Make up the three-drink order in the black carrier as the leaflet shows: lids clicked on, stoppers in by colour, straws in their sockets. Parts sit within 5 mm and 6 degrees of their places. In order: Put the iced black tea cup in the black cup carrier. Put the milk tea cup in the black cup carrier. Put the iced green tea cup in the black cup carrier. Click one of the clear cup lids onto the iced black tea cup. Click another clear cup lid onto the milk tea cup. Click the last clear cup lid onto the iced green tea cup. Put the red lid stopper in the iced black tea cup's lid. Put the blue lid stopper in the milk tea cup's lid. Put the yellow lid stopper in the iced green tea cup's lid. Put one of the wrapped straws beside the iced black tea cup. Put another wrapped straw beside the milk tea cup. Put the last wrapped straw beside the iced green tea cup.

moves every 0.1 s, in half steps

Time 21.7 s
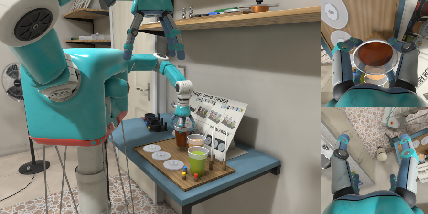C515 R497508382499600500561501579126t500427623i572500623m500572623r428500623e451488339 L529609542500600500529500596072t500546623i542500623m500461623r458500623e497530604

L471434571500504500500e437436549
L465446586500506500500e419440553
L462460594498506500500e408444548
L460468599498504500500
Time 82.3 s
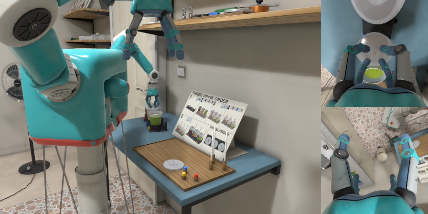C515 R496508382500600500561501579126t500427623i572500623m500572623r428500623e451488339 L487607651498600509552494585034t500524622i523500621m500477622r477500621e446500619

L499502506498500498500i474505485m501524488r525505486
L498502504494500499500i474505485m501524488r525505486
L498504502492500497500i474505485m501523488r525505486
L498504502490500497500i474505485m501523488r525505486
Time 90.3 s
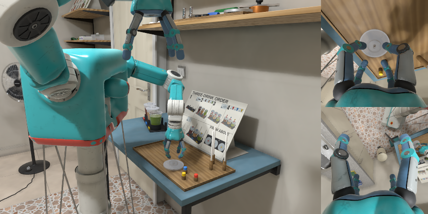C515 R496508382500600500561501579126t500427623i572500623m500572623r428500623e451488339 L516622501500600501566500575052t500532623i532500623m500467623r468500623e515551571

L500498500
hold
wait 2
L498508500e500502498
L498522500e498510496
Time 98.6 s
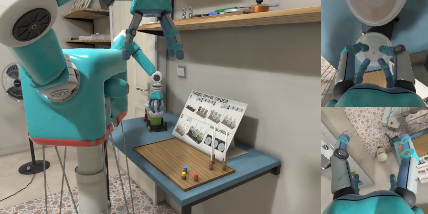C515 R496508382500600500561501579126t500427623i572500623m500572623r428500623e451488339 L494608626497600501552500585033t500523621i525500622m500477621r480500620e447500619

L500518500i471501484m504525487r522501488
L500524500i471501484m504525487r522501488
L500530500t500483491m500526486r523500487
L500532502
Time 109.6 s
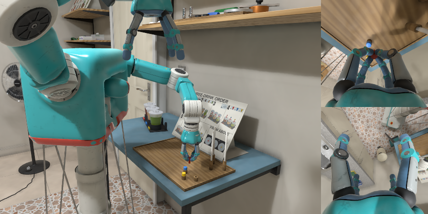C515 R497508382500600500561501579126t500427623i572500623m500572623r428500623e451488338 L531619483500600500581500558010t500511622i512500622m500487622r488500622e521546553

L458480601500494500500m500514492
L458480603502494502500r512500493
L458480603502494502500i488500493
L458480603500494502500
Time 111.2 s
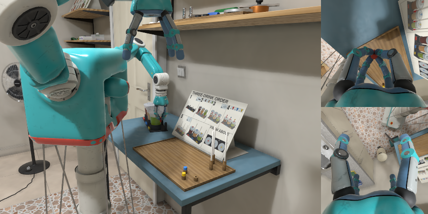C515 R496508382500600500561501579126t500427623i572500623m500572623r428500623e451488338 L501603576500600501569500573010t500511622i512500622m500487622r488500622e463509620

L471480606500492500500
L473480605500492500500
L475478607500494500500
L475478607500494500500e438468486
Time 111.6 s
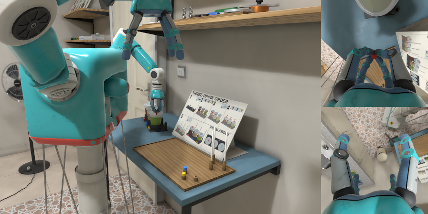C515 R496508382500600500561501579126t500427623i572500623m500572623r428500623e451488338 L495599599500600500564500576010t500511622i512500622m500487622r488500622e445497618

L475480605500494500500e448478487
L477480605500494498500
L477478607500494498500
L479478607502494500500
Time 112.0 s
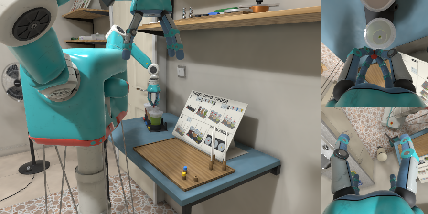C515 R496508382500600500561501579126t500427623i572500623m500572623r428500623e451488338 L491596620500600500561500579010t500511622i512500622m500487622r488500622e436493616

L479480605502494500500
L479482607500494500500
L481482607500496500500
L483484606500496500500
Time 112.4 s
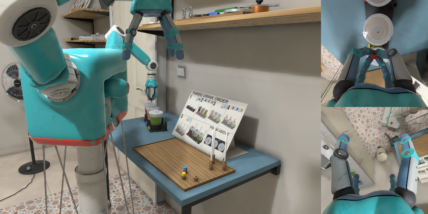C515 R496508382500600500561501579126t500427623i572500623m500572623r428500623e451488338 L486592646500600500557500582010t500511622i512500622m500487622r488500622e435493616

L483488608500494500500
L483494608502494500500
L483498604502494498500
L487508590502494498500
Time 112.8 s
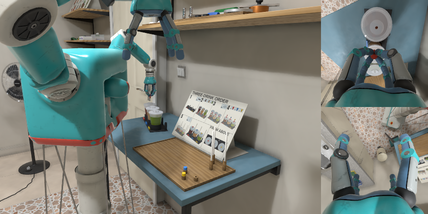C515 R496508382500600500561501579126t500427623i572500623m500572623r428500623e451488338 L482591669500600500553500585010t500511622i512500622m500487622r488500622e442499619

L491518569502496500500
L494526541
L498528516
L498518504i488499494m501515492r513499493
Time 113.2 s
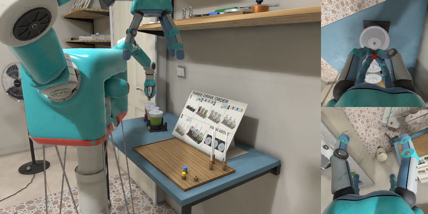C515 R496508382500600500561501579126t500427623i572500623m500572623r428500623e451488338 L482597676500600500552500585010t500511622i512500622m500487622r488500622e451506621

hold
hold
hold
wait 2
L500506504i488499494m501514492r512499493
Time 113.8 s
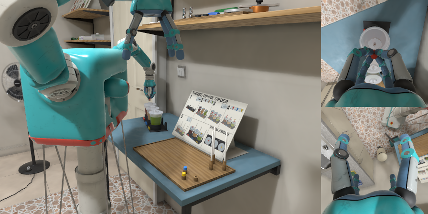C515 R496508382500600500561501579126t500427623i572500623m500572623r428500623e451488338 L482598676500600501552500585010t500511622i512500622m500487622r488500622e451506621

L501516510
L501520508
L498520504
L498518502
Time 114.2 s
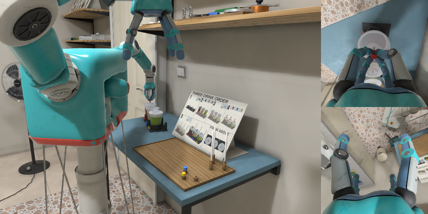C515 R496508382500600500561501579126t500427623i572500623m500572623r428500623e451488338 L482602678500600500552500585010t500511622i512500622m500487622r488500622e455509621

L498514500
L498506500
hold
L500498500i488499494m501514492r512499493
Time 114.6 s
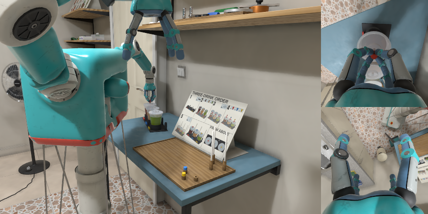C515 R496508382500600500561501579126t500427623i572500623m500572623r428500623e451488338 L482604678500600500552500585010t500511622i512500622m500487622r488500622e456511622

Li488499494m501514492r512499493
Li488499494m501514492r512499493
L500504500i488499494m501514492r512499493
L500510500i488499494m501514492r512499493
L500510500i488499494m501514492r512499493
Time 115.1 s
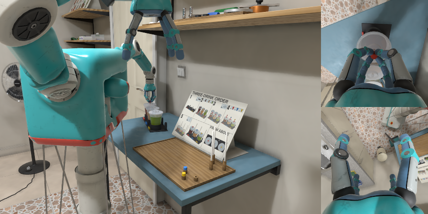C515 R496508382500600500561501579126t500427623i572500623m500572623r428500623e451488338 L482605678500600500552500585010t500511622i512500622m500487622r488500622e456512622

L500508500i488499494m501514492r512499493
L500506500i488499494m501514492r512499493
L500504500i488499494m502514492r512499493
Li488499494m502514492r513499493
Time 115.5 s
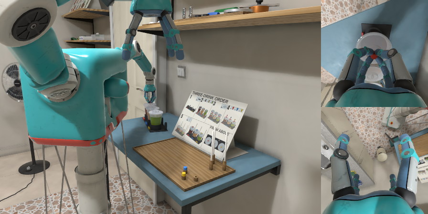C515 R496508382500600500561501579126t500427623i572500623m500572623r428500623e451488338 L482606678500600501552500586010t500511622i512500622m500487622r488500622e457513622

Li488499493m502515492r513499493
Li487499493m502515492r513499493
Li487499493m502515492r513499493
Lt500493496i490499495m501512494r510499494
Lt500497498i497500498m500504498r504500498
L500502500t500501500i501500500m500499500r499500500
Lt500502500i502500500m500498500r498500500
L500498500t500503500i503500500m500497500r497500500
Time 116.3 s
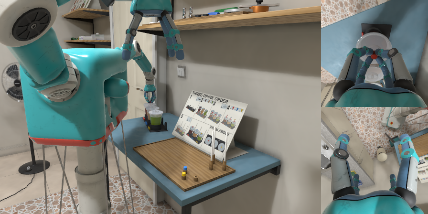C515 R496508382500600500561501579126t500427623i572500623m500572623r428500623e451488338 L482606678500600501552500586013t500512622i513500622m500486622r487500622e457513622

L500484498t500505500i504500500m500496500r496500500
L502468496t500509501i507500501m500492501r493500501
L508462479t500507501i505500501m500495501r495500501
L518464456498502500500i504500501r496500501
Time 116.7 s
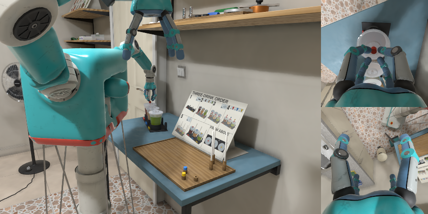C515 R496508382500600499561501579126t500427623i572500623m500572623r428500623e451488338 L483601676500600501552500585027t500520623i519500622m500480622r481500622e454508621

L531472432498504500500
L543478413500506500500
L548486405500508500500e465478494
L546492403500508500500e476490497
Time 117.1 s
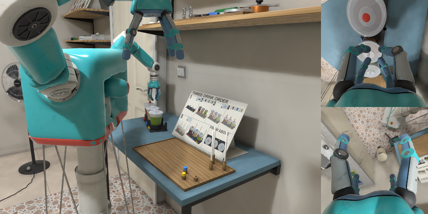C515 R496508382500600499561501579126t500427623i572500623m500572623r428500623e451488338 L491597659500600501556499583029t500521623i521500623m500479623r479500623e445501619

L546498401498506500500e488494497
L546500399498506502500e500498500
L546502399500506502500
L544504401500506500500
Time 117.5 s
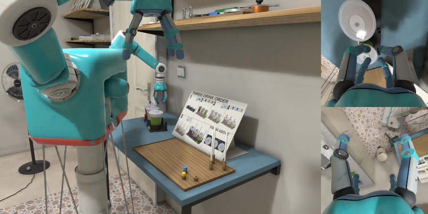C515 R496508382500600499561501579126t500427623i572500623m500572623r428500623e451488338 L500596640500600501560500580029t500521623i521500623m500479623r479500623e444500619

L542506399498506500500
L542504399498506500500
L542504397500508500500
L540504399500508500500
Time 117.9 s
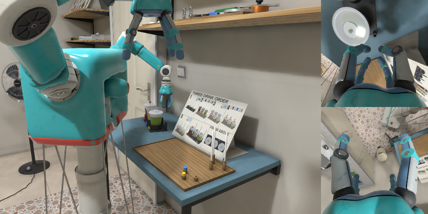C515 R496508382500600499561501579126t500427623i572500623m500572623r428500623e451488338 L511598615500600501564499577029t500521623i521500623m500479623r479500623e451502620

L538504400498506500500
L536504398498506500500
L534504398500506502500
L533504396500506500500
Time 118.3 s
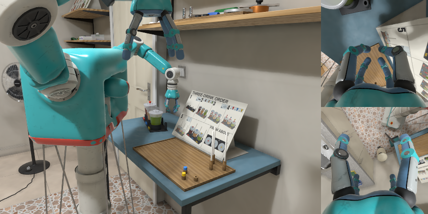C515 R496508382500600499561501579126t500427623i572500623m500572623r428500623e451488338 L519599592500600501568500574029t500521623i521500623m500479623r479500623e463507619

L533504394500506500500
L531504396500508500500e578522478
L527504395500508500500
L525502395500506500500
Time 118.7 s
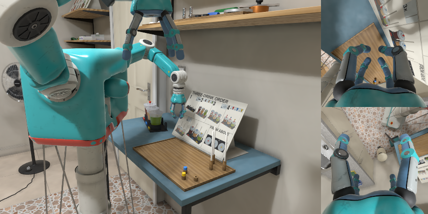C515 R496508382500600499561501579126t500427623i572500623m500572623r428500623e451488338 L526600569500600501572499570029t500521623i521500623m500479623r479500623e480512615

L523504393500506500500
L521504395498508500500
L519504393498508500500
L517502392500506500500e579522431
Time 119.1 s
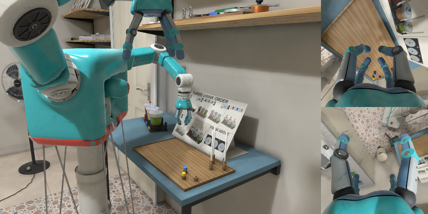C515 R496508382500600499561501579126t500427623i572500623m500572623r428500623e451488338 L530601546500600500575500566029t500521623i521500623m500479623r479500623e497518604

L513502390500506500500e577518424
L509504391500506500500
L505506391500508500500
L501508391500508500500
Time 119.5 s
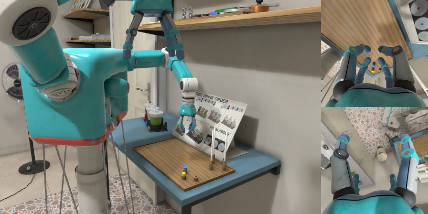C515 R496508382500600499561501579126t500427623i572500623m500572623r428500623e451488338 L532603522499600501578500562029t500521623i521500623m500479623r479500623e512523587

L497510392500506500500
L493516392498506498500
L487522395498506498500e533526408
L482528399500506500500e526530403
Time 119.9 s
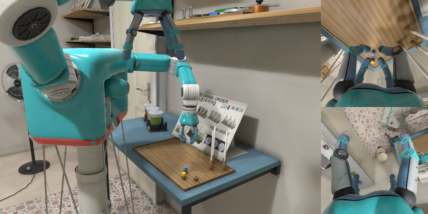C515 R496508382500600499561501579126t500427623i572500623m500572623r428500623e451488338 L531607498500600500581500558029t500521623i521500623m500479623r479500623e521529567

L481540417500506500500e516536418
L484550441500504500500
L491548471
L495538490
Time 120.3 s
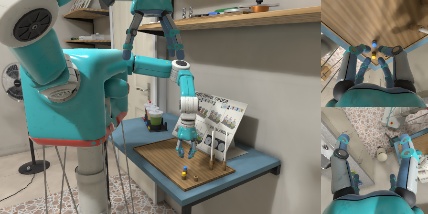C515 R496508382500600500561501579126t500427623i572500623m500572623r428500623e451489339 L528617485499600501583500556029t500521623i521500623m500479623r479500623e523537553

L498522500
hold
hold
hold
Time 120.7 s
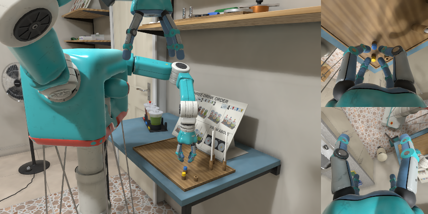C515 R496508382500600500561501579126t500427623i572500623m500572623r428500623e451489339 L528620485499600501583500556029t500521623i521500623m500479623r479500623e523539553

hold
hold
L498506500
L498518500
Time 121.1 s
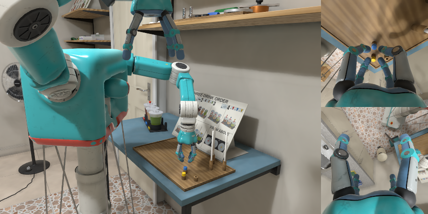C515 R496508382500600500561501579126t500427623i572500623m500572623r428500623e451489339 L528620485500600501583500556029t500521623i521500623m500479623r479500623e523539553

L496532500
L496538500
L498534500
L498524500
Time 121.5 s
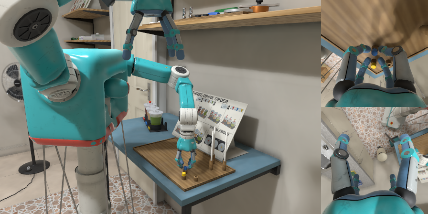C515 R496508382500600500561501579126t500427623i572500623m500572623r428500623e451489339 L527628485499600501583500556029t500521623i521500623m500479623r479500623e522544551

L498512500
hold
hold
hold
